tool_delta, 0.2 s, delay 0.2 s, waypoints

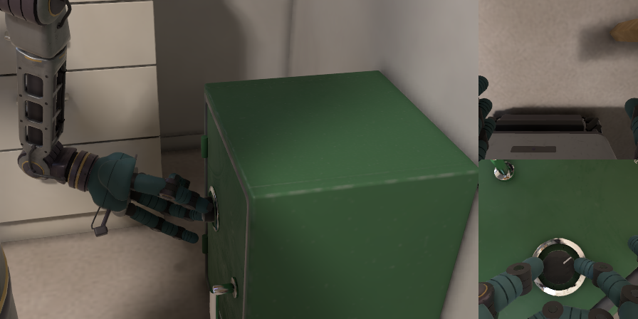R -70 789 1048, 95 27 -14, -13 78 62, 46, tips 0 -38 233, 37 117 235, 0 36 236, -37 -34 156. L -819 724 769, 0 100 0, 53 0 85, 202, tips 0 120 232, 37 -117 234, 0 -117 234, -37 -117 234. Camera 1100, 1 53 85, 100 -3 0

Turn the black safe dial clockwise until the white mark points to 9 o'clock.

R498500502499498500485t500512497i500500500m500489498r500500501 L500500500
